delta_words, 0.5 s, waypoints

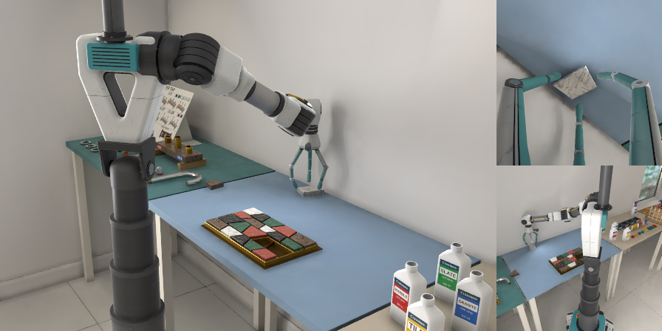R 232 712 1934, 1 100 1, -77 0 64, 85, tips 0 -49 199, 42 25 199, -43 25 199. Base. Camera 752, 0 31 95, 100 0 0

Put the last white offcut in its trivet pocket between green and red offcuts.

R right 1 down 19 tipaway 0 close 17t500510500i493495500m508496500 B500500500
